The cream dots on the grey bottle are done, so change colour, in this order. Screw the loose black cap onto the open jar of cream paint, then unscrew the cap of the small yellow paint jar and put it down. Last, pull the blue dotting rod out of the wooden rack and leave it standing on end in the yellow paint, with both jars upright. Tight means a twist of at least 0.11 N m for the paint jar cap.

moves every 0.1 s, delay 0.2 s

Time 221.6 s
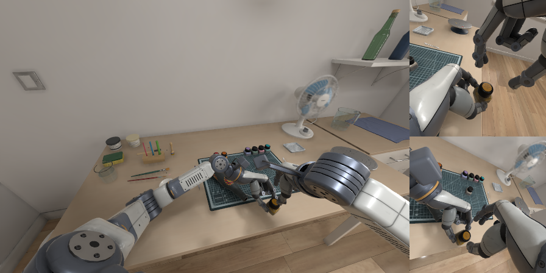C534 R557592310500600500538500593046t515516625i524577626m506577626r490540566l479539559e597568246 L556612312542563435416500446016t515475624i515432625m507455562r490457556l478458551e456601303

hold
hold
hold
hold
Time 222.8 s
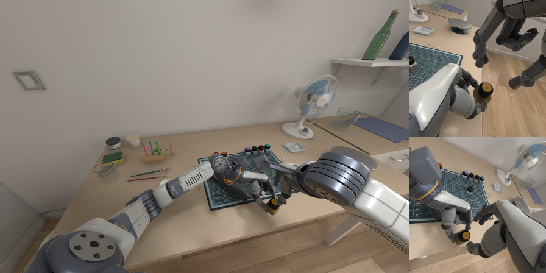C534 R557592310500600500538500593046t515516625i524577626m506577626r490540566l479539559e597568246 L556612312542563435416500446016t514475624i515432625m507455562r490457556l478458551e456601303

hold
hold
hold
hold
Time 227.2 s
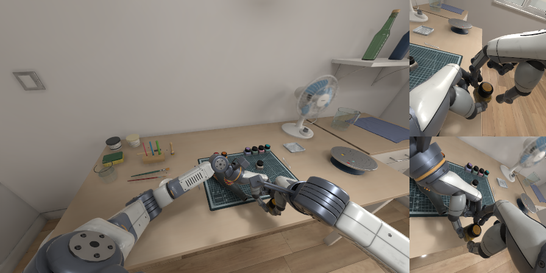C534 R557606309500600500538500593043t515518624i524576626m506575625r490540566l478539560e597575242 L556612312542563435416500446016t515475624i515432625m507455562r490457556l478458551e456601303

hold
hold
Rt500503500i500495499m500497500
Rt500504500i500494499m500496500
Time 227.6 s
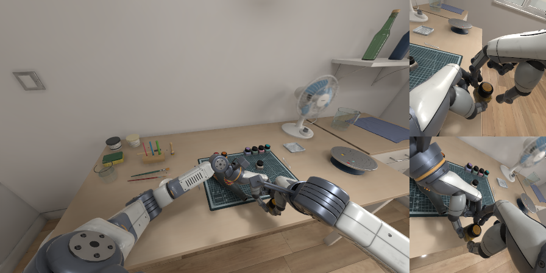C534 R557606309500600500538500593043t515518624i524576626m506575625r490540566l478539560e597575242 L556612312542563435416500446016t515475624i515432625m507455562r490457556l478458551e456601303

Ri500494500
Rt500504500i500496500m500496500
Rt500503500i500501500m500496500
Rt500503500m500496500
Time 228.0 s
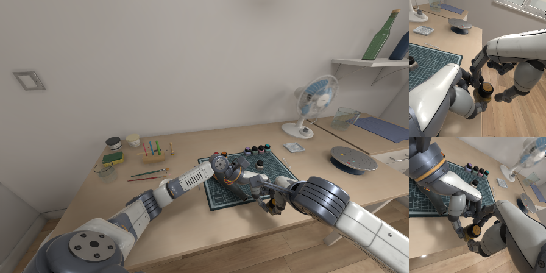C534 R557606309500600500538500593035t515521624i524570625m506572625r490540566l478539560e597575242 L556612312542563435416500446016t515475624i515432625m507455562r490457556l478458551e456601303

Rt500504500i500502500m500501500
hold
Rt500504500m500501500
Rt500504500
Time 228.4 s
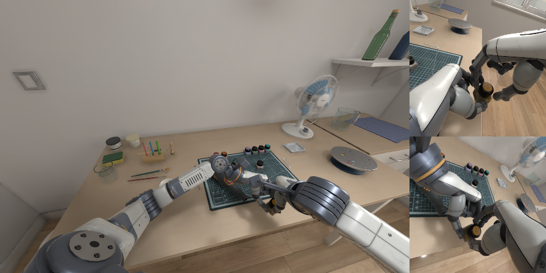C534 R557606309500600500538500593031t515525624i524572625m506571625r490540566l478539560e597575242 L556612312542563435416500446016t515475624i515432625m507455562r490457556l478458551e456601303

hold
Rt500501500
Rt501508498i500495499m500495498r500500499l501500499 Lt503462483
Rt502521493i499489497m500489496r500500497l501500497
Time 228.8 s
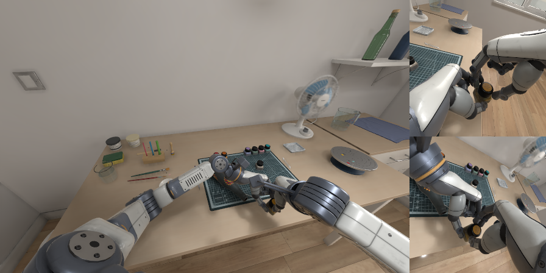C534 R557606309500600500538500593029t515528624i524572625m506572625r490540566l478539560e597575242 L556612312542563435416500446016t515475624i515432625m507455562r490457556l478458551e456601303

Rt503532487i498483496m499483494
Rt503530487r500500497
Ri498484496r500500497l501500497
hold
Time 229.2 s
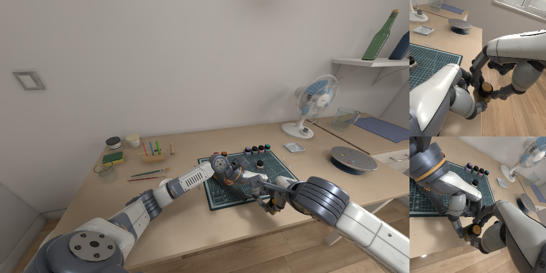C534 R557606309500600500538500593024t516531624i524570625m506570625r490540563l479539557e597575242 L556612312542563435416500446016t515475624i515432625m507455562r490457556l478458551e456601303

Rr500500497
Rr500500497l500500498
hold
R500500500500493500500t502528488r500501497l500500498e505495495
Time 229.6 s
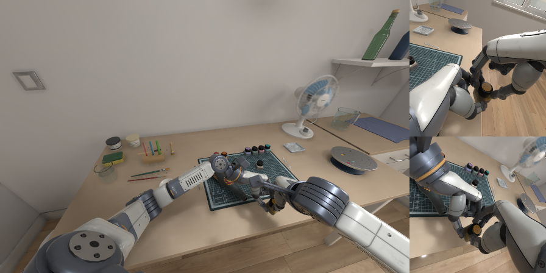C534 R557606309500600500538500593023t516531623i524570625m505570625r490540560l479539555e597575242 L556612312542563435416500446016t515474624i515432625m507455562r490457556l478458551e456601303

R500499500500484500500
R500499499500470499500
R500500499500457499500t500528488r500501499l500501499
R500500500500453500500e512489482
